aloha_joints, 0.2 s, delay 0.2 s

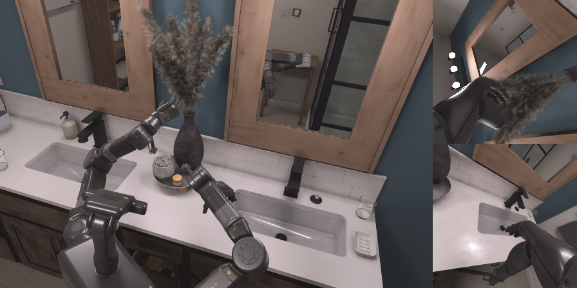R joints 122 12 -85 91 -100 93 -102, 485 36 259, 0 0 -100, 100 0 0, 96, tips 15 -12 123, 21 106 124, 4 106 125, -13 107 122, -28 104 102. L joints 108 54 -52 112 21 -80 -33, 510 367 552, 58 81 14, -77 59 -25, 29, tips 15 -25 124, 21 -68 126, 4 -68 125, -12 -69 122, -27 -71 109. Torso joints 248. Camera -159 -585 1182, 57 57 -58, 73 -68 6
[1.894, 0.945, -0.907, 1.950, 0.363, -1.401, -0.569, 0.30, 0.015, -0.025, 0.124, 0.021, -0.068, 0.126, 0.004, -0.068, 0.125, -0.012, -0.069, 0.122, -0.027, -0.071, 0.109, 2.121, 0.213, -1.491, 1.592, -1.741, 1.617, -1.773, 1.00, 0.015, -0.012, 0.123, 0.021, 0.106, 0.124, 0.004, 0.106, 0.125, -0.013, 0.107, 0.122, -0.028, 0.104, 0.102, 0.248]

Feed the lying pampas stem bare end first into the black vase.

done
